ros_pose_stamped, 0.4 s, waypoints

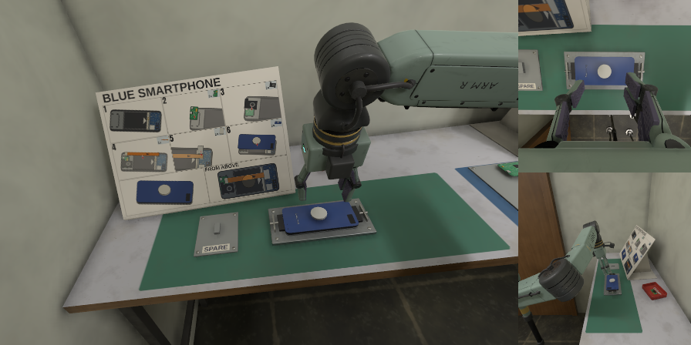R 620 287 114, 28 3 -96, 11 -99 0, 67. Camera 249 354 443, 79 10 -60, 5 -99 -11
pose: {position: {x: 0.6203, y: 0.2869, z: 0.1144}, orientation: {x: -0.989, y: -0.052, z: -0.141, w: 0.008}}
gripper: {position: 0.0666}

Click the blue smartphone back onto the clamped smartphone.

pose: {position: {x: 0.5753, y: 0.2817, z: 0.1513}, orientation: {x: -0.984, y: -0.051, z: -0.170, w: 0.009}}
gripper: {position: 0.0905}
